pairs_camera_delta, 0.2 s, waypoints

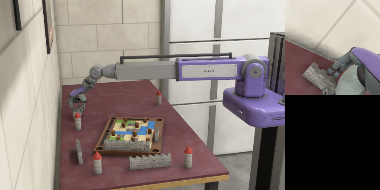R -340 75 1767, 0 95 32, -99 -3 10, 28, tips 15 26 122, 24 69 123, 6 69 123, -8 32 79, -18 32 70. Base. Camera 672, -1 -95 -32

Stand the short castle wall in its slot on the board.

position x=+0 y=+6 z=+2 grip=-8 thumb thumb_x=+0 thumb_y=+4 thumb_z=+0 index index_x=+0 index_y=-5 index_z=+0 middle middle_x=+0 middle_y=-4 middle_z=+0 ring ring_x=+0 ring_y=+0 ring_z=-1 little little_x=+0 little_y=+0 little_z=+0
